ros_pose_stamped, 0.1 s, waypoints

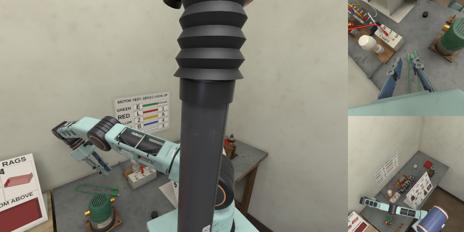R 533 254 128, -24 -53 -82, -90 43 -2, 29. Base. Camera -214 242 671, 84 -43 -34, -45 -89 2
pose: {position: {x: 0.5334, y: 0.2539, z: 0.1284}, orientation: {x: 0.505, y: -0.808, z: 0.168, w: 0.253}}
gripper: {position: 0.0291}
base: {forward: 0.0000, left: 0.0000, turn_left: 0.000}

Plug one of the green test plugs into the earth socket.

pose: {position: {x: 0.5334, y: 0.2525, z: 0.1122}, orientation: {x: 0.504, y: -0.811, z: 0.167, w: 0.244}}
base: {forward: -0.0001, left: 0.0002, turn_left: 0.000}
